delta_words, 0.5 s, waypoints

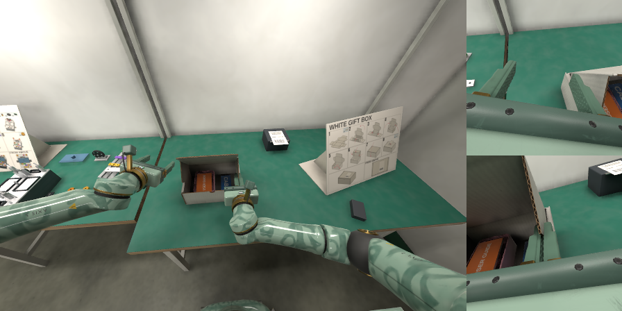R 18 485 375, -8 20 98, 100 1 8, 2. L -266 410 385, 8 43 90, 97 19 -17, 82. Base. Camera 587, 0 70 71, 100 0 0

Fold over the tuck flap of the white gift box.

R down 1 tipaway 0 open 2 L right 39 up 94 away 13 tipnear 25 cw 28 tipleft 19 B500500500
